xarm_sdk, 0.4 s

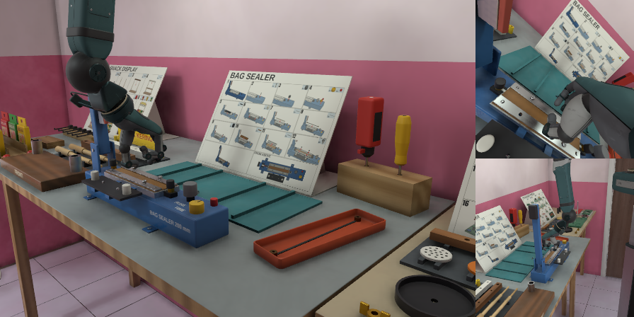R 362 -305 887, 2 4 -100, 63 -77 -2, 11, tips 17 29 106, 18 65 107, 6 43 74. Base. Camera -499 -459 1138, 96 -5 -26, -6 -100 -1
arm.set_servo_cartesian([361.7, -304.5, 887.0, -178.9, -2.3, 39.2])
arm.set_gripper_position(93)
arm.move_thumb(17.2, 28.8, 105.9)
arm.move_index(17.5, 65.2, 107.3)
arm.move_middle(6.4, 43.5, 73.8)
base.move(0.0, 0.0, 0.0)

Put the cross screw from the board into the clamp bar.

arm.set_servo_cartesian([397.4, -378.6, 873.5, -180.6, -1.2, 38.1])
arm.set_gripper_position(74)
arm.move_thumb(17.3, 30.6, 105.5)
arm.move_index(17.7, 62.4, 107.0)
arm.move_middle(6.1, 43.5, 74.8)
